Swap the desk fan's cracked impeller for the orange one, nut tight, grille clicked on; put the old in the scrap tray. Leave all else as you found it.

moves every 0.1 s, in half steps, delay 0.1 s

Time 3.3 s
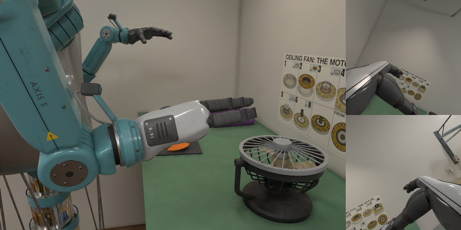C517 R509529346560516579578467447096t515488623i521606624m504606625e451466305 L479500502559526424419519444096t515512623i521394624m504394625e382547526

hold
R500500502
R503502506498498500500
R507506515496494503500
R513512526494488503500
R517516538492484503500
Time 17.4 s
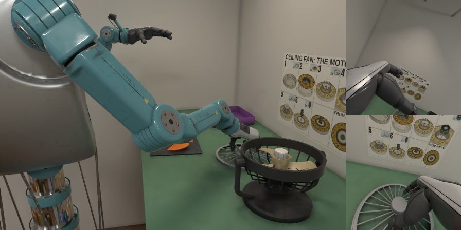C517 R557597457509589545598499482052t515501625i515593626m506543572e484549382 L479500502559526424420519444096t515512623i521394624m504394625e382547526

R498456488m500501501
R498456488
R499464492m500500501
R499474494
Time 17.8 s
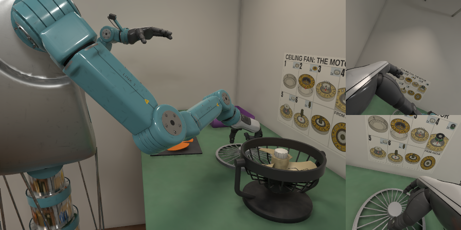C517 R557588455509589545598499483055t515499625i515594626m506544574e485548378 L479500502559526424419519444096t515512623i521394624m504394625e382547526

R499486496
hold
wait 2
Rt500499500i501502500m500500504
Rt500496500i503506500m499505523
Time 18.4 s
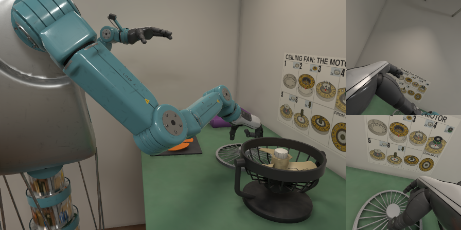C517 R557586455509589545598499483055t515499625i515594626m506543575e485548377 L479500502559526424419519444096t515512623i521394624m504394625e382547526

Rt500492499i506509499m499529543
Rt500491499i507508499m500552543
Rt500493499i505505499m501554525
Rm502533506
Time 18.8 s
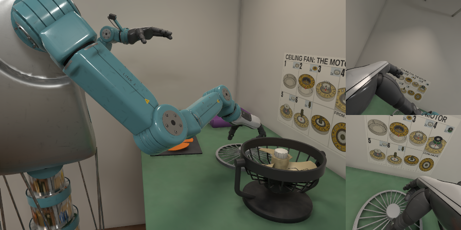C517 R557586455509589545598499483088t515490624i522605625m505581623e485548377 L479500502559526424420519444096t515512623i521394624m504394625e382547526

Rm501516500
hold
R500494498t500502501i500495501m500496500
R500474490496504501500t500508501i500490501m500488500
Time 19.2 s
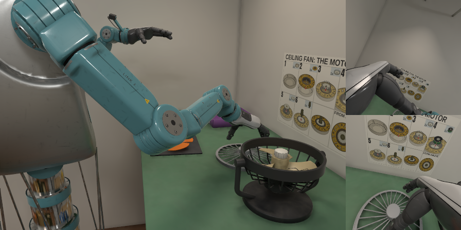C517 R557586455509589545599499483096t515488623i524605624m506605625e485548377 L479500502559526424419519444096t515512623i521394624m504394625e382547526

R502450477491506504500t500513502i500486501m500488500
R504428465485508505500t500513501i500489500m500488500
R504416457483508505500i500491500m500495500e532468488
R505416448481510507500i500497500m500495500
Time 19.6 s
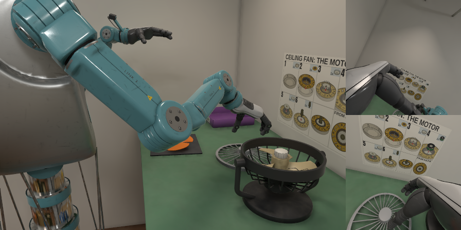C517 R557574449509592538598499478073t515502627i523590626m506590625e488545376 L479500502559526424419519444096t515512623i521394624m504394625e382547526

R507424438479510508500t500503498i500497500m500496500
R507448424479510508500t500499500i500498500
R508474409481510507500t501515500i500489499m500490498
R509492401481510507500t500503500i500499500m500499500
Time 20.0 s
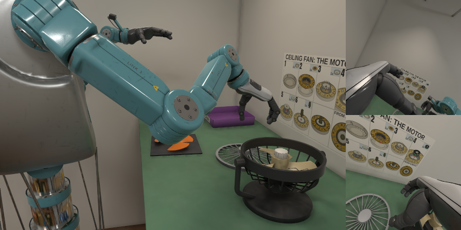C517 R558561434506597524596501471066t515504625i523585626m506585625e494539372 L479500502559526424419519444096t515512623i521394624m504394625e382547526

R509500399481510507500t500511499i500496500m500496500
R507502401481510505500t499496499i500505500m500505501
R507504403481510505500e500482445
R509504411483508505500t500495500
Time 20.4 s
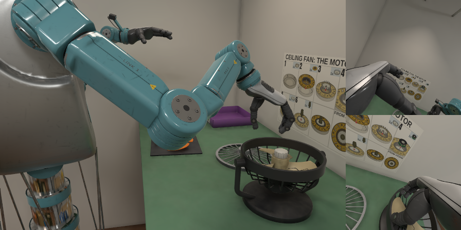C517 R560561413504599511593500464056t515512624i523583625m506583625e494537361 L479500502559526424419519444096t515512623i521394624m504394625e382547526

R508504421485508507500m500501500
R505502438489506504500
R504500453492504503500
R501502473
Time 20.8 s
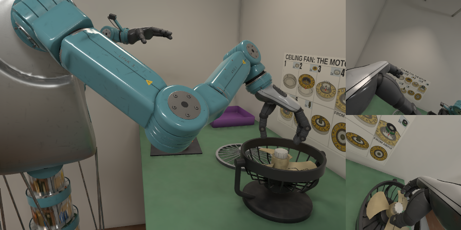C517 R561562397500600501591500460062t515508624i523585625m506585625e494533352 L479500502559526424419519444096t515512623i521394624m504394625e382547526

R501500492498502500500
hold
R500500502
hold
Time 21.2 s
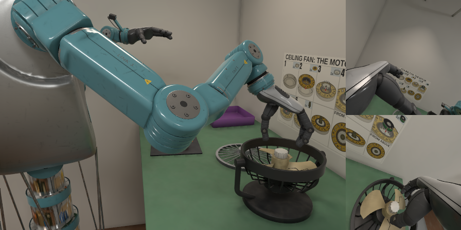C517 R561562395500600500591500459062t515508624i523585625m506585625e493533350 L479500502559526424420519444096t515512623i521394624m504394625e382547526

hold
R500518500t500506500i500494500m500494500
R502536500t500512500i500489500m500489500
R500542500t500512500i500488500m500488500
R500532500t500511500i500488500m500488500
